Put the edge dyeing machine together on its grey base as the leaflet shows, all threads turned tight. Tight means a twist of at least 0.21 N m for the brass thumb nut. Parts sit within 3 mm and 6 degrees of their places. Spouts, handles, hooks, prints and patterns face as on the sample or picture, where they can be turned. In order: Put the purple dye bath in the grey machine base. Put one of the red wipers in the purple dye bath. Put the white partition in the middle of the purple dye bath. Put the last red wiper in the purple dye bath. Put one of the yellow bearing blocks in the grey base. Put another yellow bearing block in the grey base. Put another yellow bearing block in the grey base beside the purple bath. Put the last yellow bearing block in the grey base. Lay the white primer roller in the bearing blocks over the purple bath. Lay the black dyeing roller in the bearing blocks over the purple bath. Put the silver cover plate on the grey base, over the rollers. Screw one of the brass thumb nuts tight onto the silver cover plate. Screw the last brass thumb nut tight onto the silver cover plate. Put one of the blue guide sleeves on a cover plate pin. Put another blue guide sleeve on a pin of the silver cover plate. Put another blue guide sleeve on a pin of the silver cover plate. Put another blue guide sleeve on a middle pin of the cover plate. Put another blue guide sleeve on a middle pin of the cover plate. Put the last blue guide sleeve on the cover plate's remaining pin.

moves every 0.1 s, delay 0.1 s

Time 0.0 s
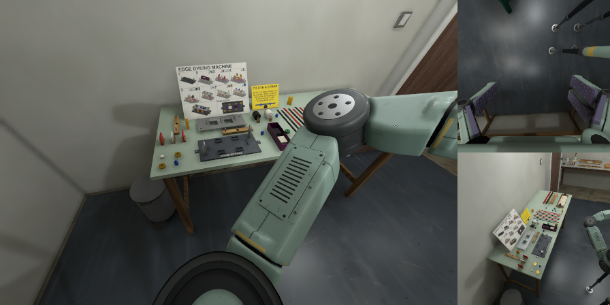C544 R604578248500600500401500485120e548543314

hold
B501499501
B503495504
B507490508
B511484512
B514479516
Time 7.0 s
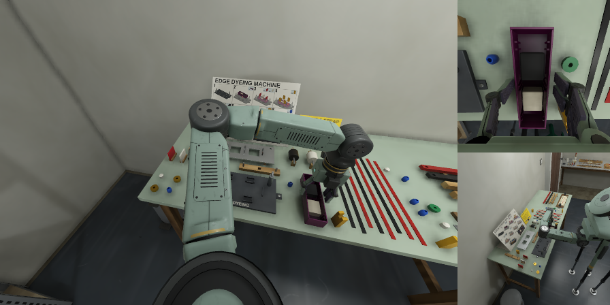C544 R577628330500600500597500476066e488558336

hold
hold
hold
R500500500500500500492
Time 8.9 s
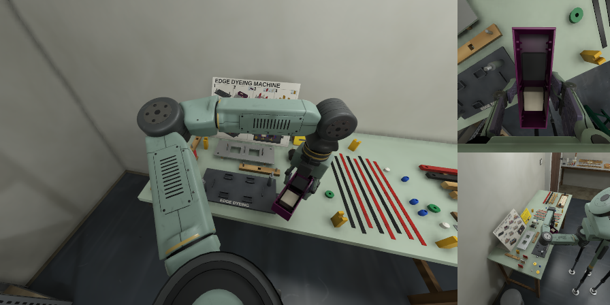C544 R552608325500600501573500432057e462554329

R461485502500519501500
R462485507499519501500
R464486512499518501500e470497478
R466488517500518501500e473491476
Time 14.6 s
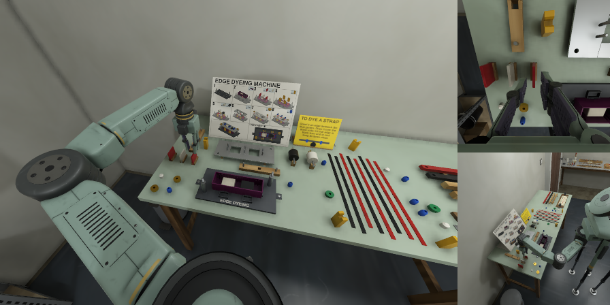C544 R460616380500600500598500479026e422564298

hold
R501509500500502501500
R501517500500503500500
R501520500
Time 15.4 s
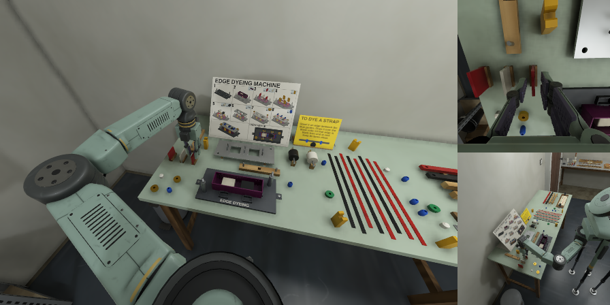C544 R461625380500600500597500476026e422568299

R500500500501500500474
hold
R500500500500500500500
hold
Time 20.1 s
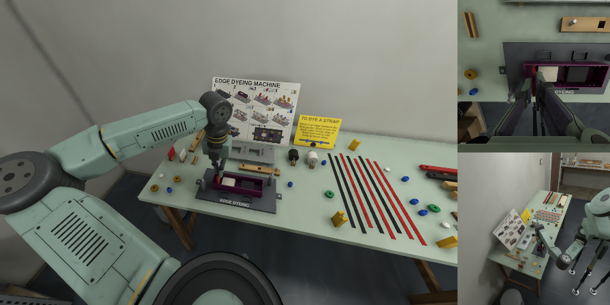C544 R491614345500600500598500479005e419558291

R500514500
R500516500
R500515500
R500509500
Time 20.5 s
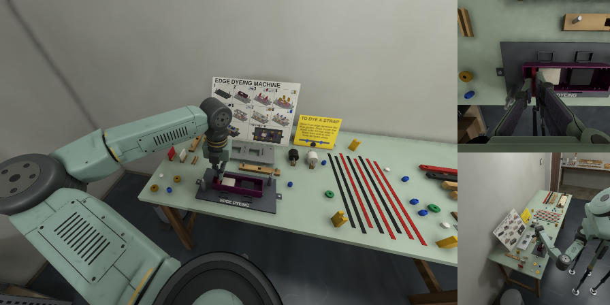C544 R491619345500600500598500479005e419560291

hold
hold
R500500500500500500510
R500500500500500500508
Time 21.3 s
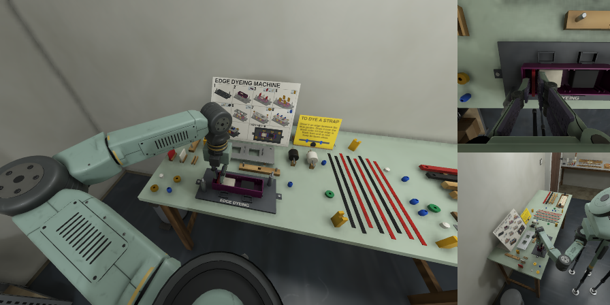C544 R491621346500600500598500479014e419561291

R498483501500500500512
R492481507
R485484513
R474490522
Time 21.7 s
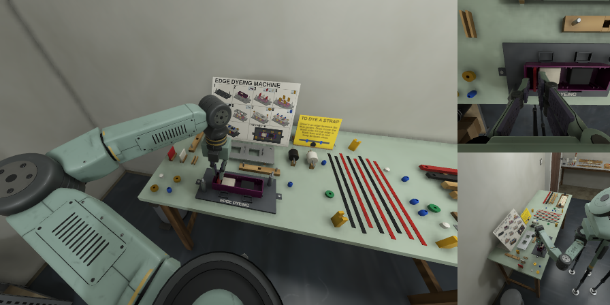C544 R489615347500600500598500479018e419559290

R467494529
R463497532
R463500532
R463501533
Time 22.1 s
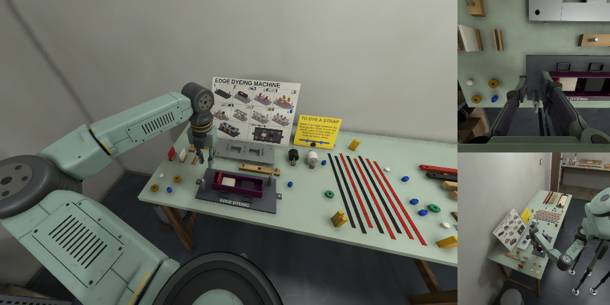C544 R477612358500600500598500479026e418559289

R462500533
R462500532
R463501532
R466504531
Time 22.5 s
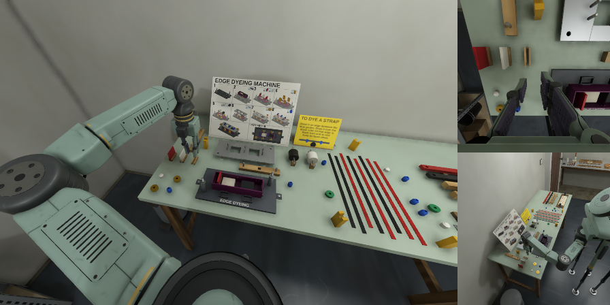C544 R460612372500600499598499479026e419561292

R471508526
R481512517
R490514509
R498509503
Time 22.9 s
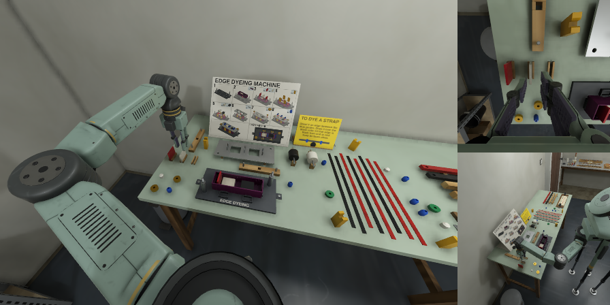C544 R448615383500600499598500479026e422564297

hold
R500500500
hold
R500502500
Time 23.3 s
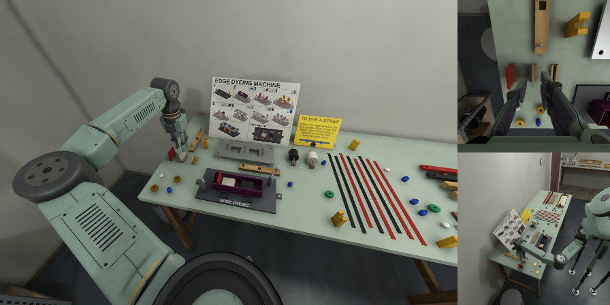C544 R447617383500600500598500479026e422565297

R499508499
R498516498
R499519499500499500500
R500517499
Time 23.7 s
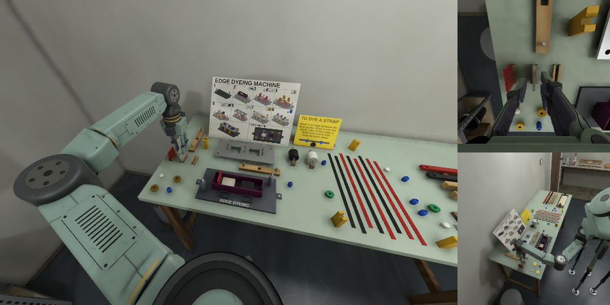C544 R447622383500600500598500479026e421566297

R500509500
hold
R500500500
R500500500500500500474
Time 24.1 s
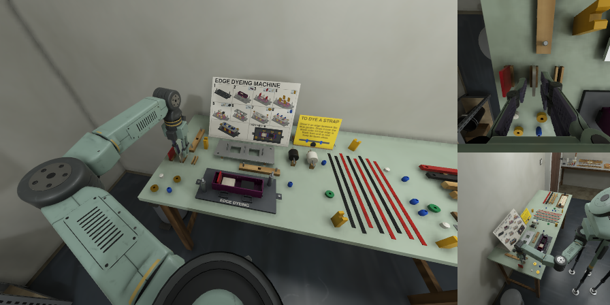C544 R447625383500600500598500480026e421568297

hold
hold
hold
hold
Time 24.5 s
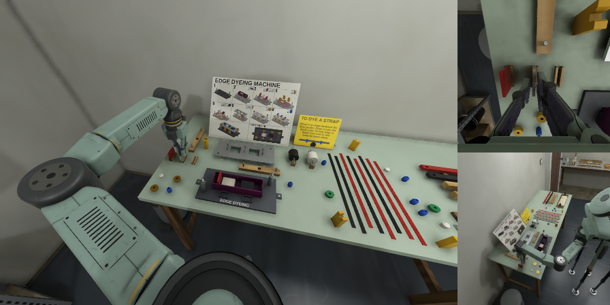C544 R447625383500600500598500480007e421568297

hold
hold
hold
hold
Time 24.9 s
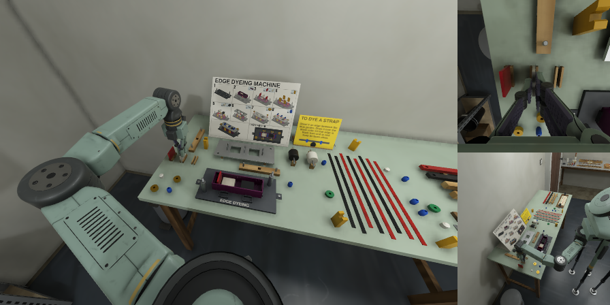C544 R447625383500600500598500480005e421568297

hold
R500490500
R501480499
R508476495
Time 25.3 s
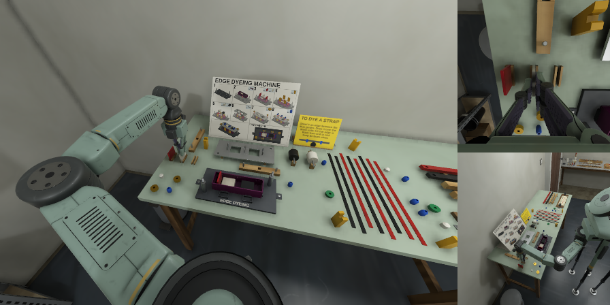C544 R447622383500600500598500480005e421568297

R516477489499500500500
R528481482
R537485476498500500500e499493496
R542488472497501500500
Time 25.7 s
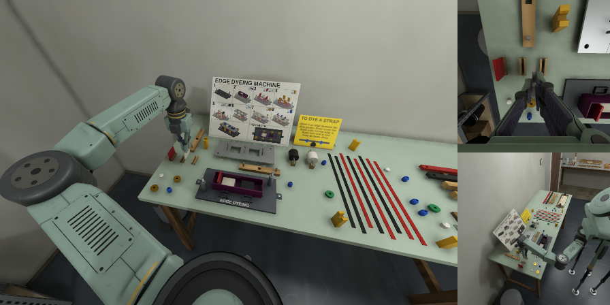C544 R456614377499600499598501480005e421562295

R544490472497501500500
R545491471
R544491471498500500500
R545491471497500500500
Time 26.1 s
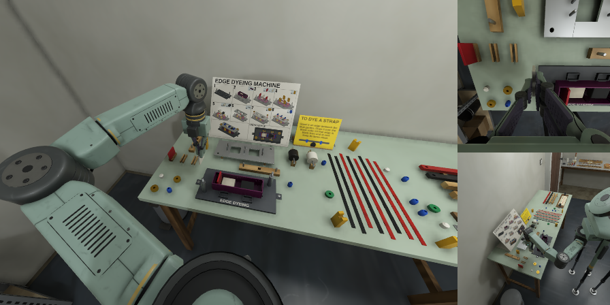C544 R474609365498600497598501479005e421559295

R545490471497500500500
R545491471497500500500
R545492471
R543494472498500499500
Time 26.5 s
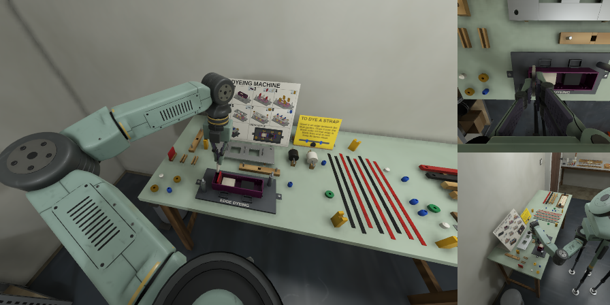C544 R493605352497600494598501479005e425554298

R539499475498500499500
R529506482498500500500
R517511490
R507512496
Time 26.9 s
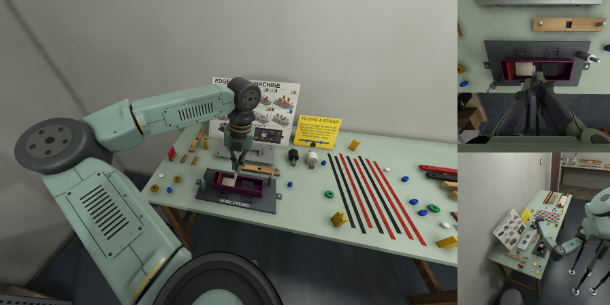C544 R507606343497600491598501479005e430550303

R502510499
R500506500
hold
hold
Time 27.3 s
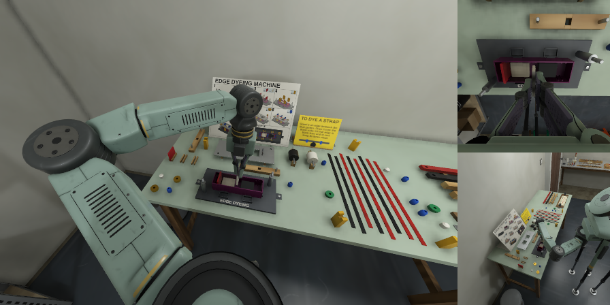C544 R508610342498600491598501479005e431552304

hold
R500502501
R500505501
R500506501
R500506501
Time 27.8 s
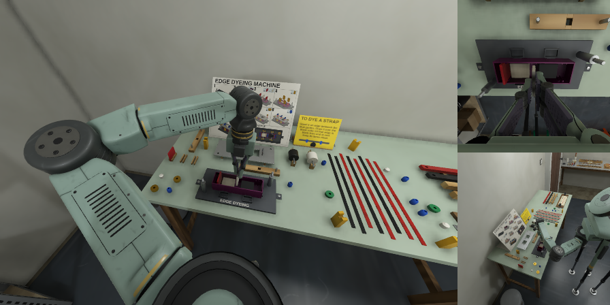C544 R508611342498600491598500479005e431552304

R501505501
R501504501502501499500
R500503499504501499500
R499502498506500498500
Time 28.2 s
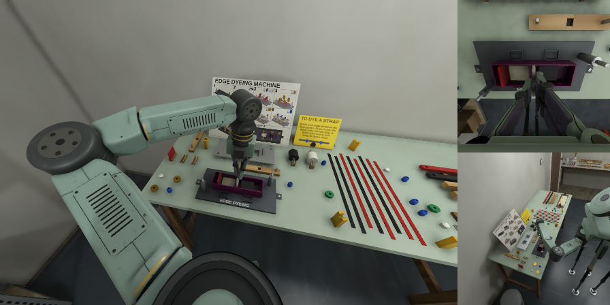C544 R509613343498600494598500478005e430554304

R499504498506500498500
R499506498504500499500
R500504499
hold
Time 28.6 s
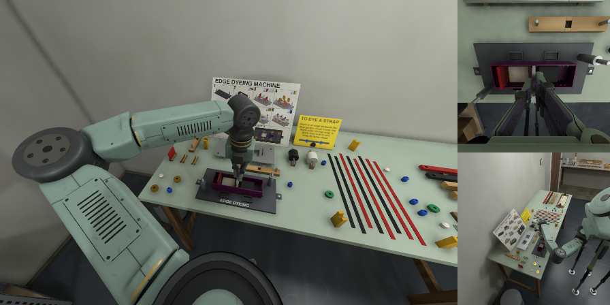C544 R508614342500600500598500478005e428554302

R500501500
hold
hold
hold
R500508500
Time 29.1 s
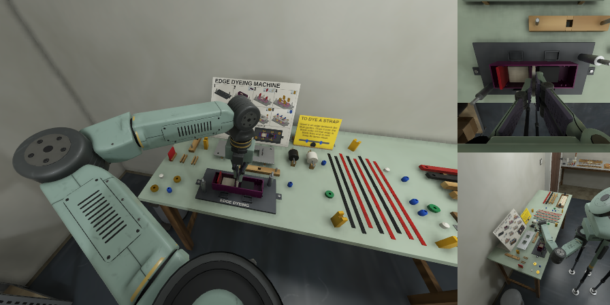C544 R508615342500600500598500478005e428554302

R500515500
R500517500e497511502
R500514500
R500509500
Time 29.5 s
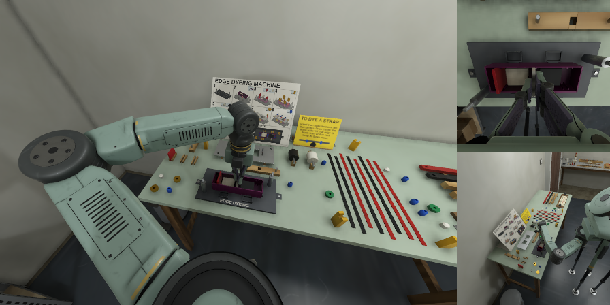C544 R508620342500600500598500478005e427557302

hold
hold
R500500500500500500510
R500500500500500500508
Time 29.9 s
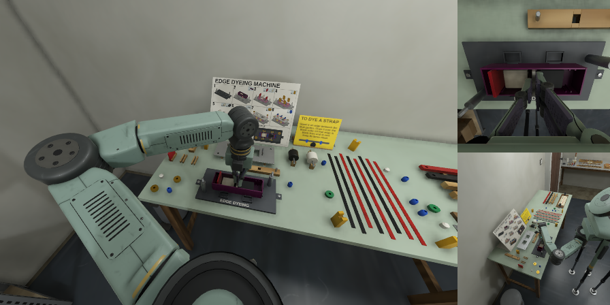C544 R508622342500600500598500478005e427558303

hold
hold
R500498500
R500491500
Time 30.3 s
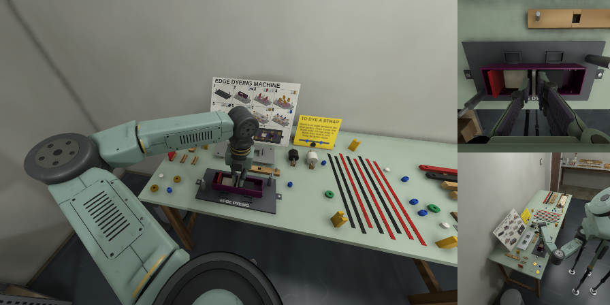C544 R508622342500600500598500478014e427558303

R498482502500499500512
R489480507
R477484513500500500500
R466490520
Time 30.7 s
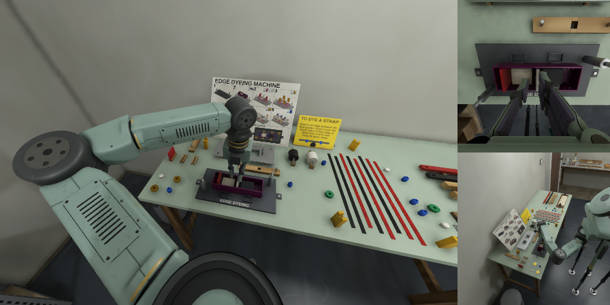C544 R505615344500600500598500479022e427556301

R458494524
R455497526
R453499527
R454499527
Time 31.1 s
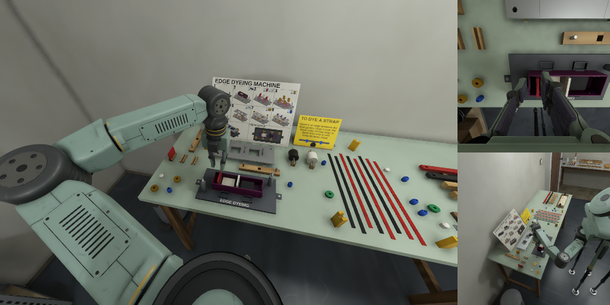C544 R487613354500600499598500479026e421557294

R454499527
R455499527
R454499527
R454499528
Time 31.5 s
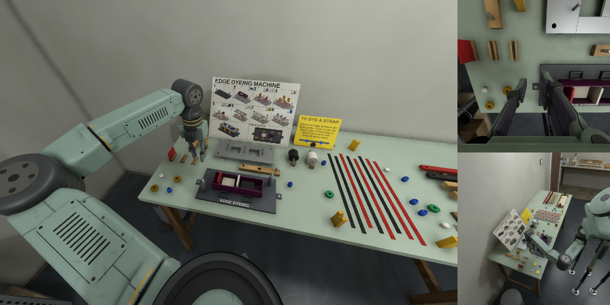C544 R468612366500600499598499479026e419560291

R455499527
R455499527
R455499527
R458502526
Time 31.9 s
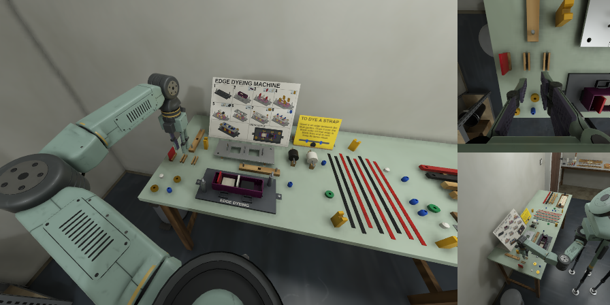C544 R448612378501600499598499479026e419561292

R463506523
R476511515
R487514508
R496510504
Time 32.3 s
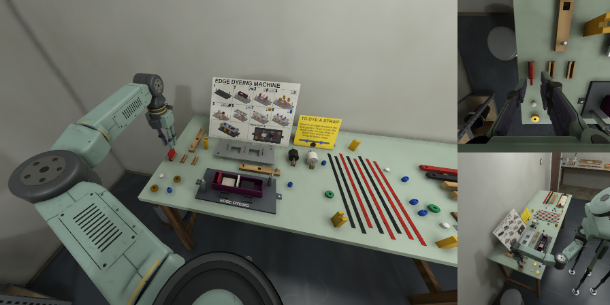C544 R434615385501600499598499479026e422563297

hold
hold
hold
R500508499
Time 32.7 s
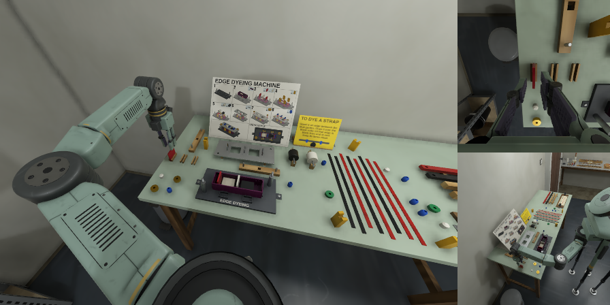C544 R433617386500600500598500479026e422565297

R500516499
R500519499
R500517500
R500509500
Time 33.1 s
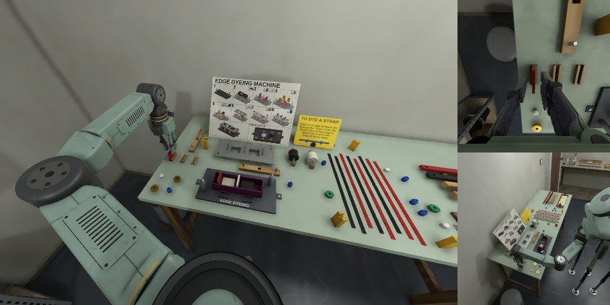C544 R434623386500600500598500479026e421567297

R500503500
hold
R500500500500500500474
hold
hold
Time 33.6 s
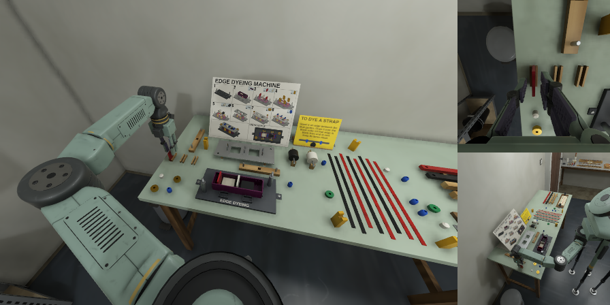C544 R433625386500600500598500479024e421568297

hold
hold
hold
hold
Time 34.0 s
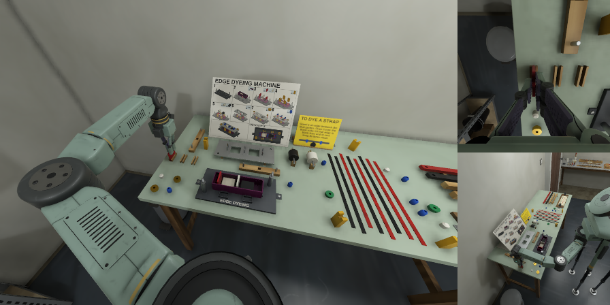C544 R434625386500600500598500479005e421568297

hold
hold
hold
R500489500
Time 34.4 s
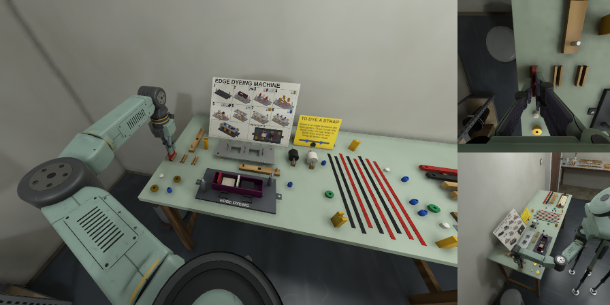C544 R434625386500600500598500479005e421568297

R501479499
R509473494
R520475489e499490496
R534480483499501500500
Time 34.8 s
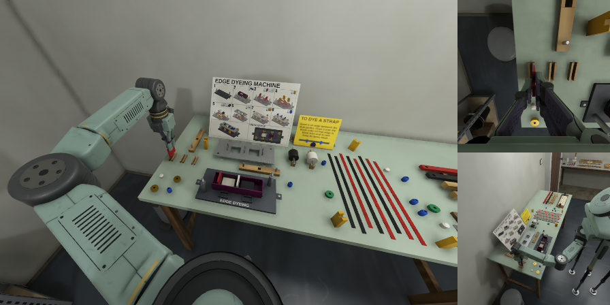C544 R436616384500600500598500479005e421565296

R544486478498500500500
R550490475498500500500
R550492475498500500500
R551493475498500500500
